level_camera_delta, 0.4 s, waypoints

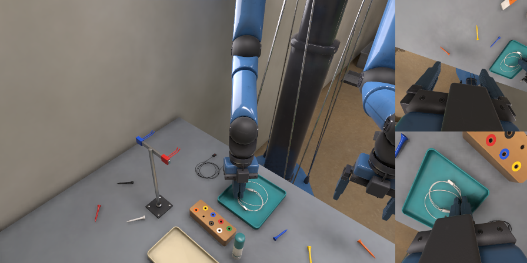R 125 707 523, 1 98 -17, -100 0 -4, 7. L 379 547 376, 0 100 0, -86 0 51, 94. Camera 728, 0 66 75, 100 0 0

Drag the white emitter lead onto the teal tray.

R500495500500500500511
